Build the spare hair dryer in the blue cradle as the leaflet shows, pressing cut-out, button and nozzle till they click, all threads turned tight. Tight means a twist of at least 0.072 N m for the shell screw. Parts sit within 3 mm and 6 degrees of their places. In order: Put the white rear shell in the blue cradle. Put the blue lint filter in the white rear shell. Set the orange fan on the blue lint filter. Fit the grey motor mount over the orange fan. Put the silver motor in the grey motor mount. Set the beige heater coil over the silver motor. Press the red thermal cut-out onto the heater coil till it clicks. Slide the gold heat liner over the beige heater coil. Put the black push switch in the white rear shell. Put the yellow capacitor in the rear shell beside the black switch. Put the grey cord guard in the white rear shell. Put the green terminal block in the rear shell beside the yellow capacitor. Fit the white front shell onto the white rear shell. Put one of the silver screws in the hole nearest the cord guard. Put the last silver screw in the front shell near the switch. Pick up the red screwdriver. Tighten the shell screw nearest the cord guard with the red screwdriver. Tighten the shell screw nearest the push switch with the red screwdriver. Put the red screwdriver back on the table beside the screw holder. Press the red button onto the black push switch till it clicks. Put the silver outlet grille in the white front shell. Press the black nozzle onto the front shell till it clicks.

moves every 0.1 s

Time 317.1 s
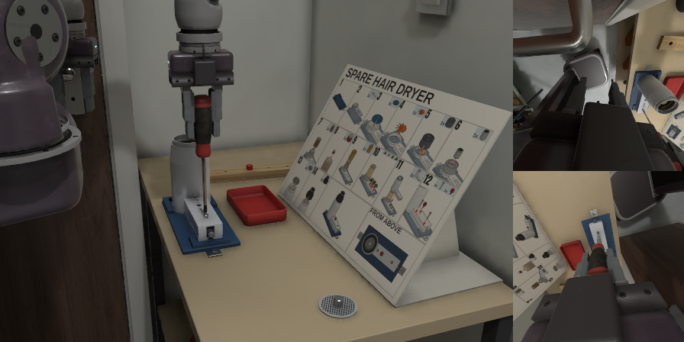C521 R478560450500600499406499465030e460448412 L414559492500600500600500509043e398439466

R499499499500443501500
R499499499500443501500
R499499498500443500500
R499499498501442500500
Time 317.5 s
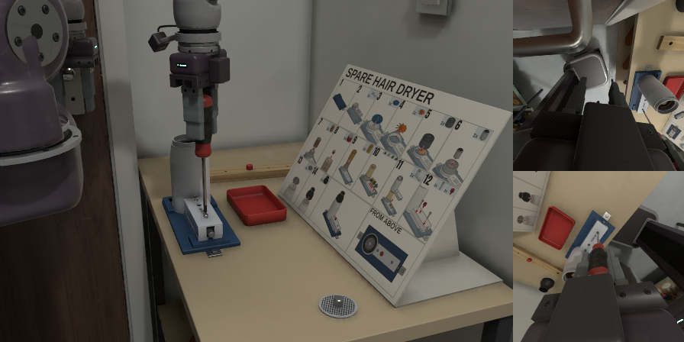C521 R478560450500600498467499405030e460448412 L414560492500600500600500509043e398439466

R499499498500442501500
R499499498500443500500
R500499498500443500500
R500499498500442500500
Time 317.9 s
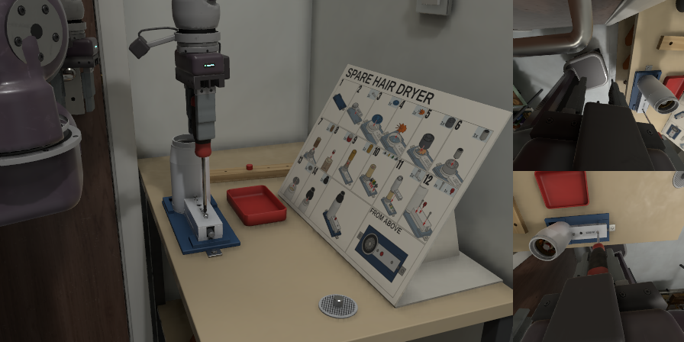C521 R478560449500600499552499415030e460448411 L414559492500600500600500509043e398439466

R500500498500442500500
R500500498500442500500
R500499499500442500500
R500499499500443500500
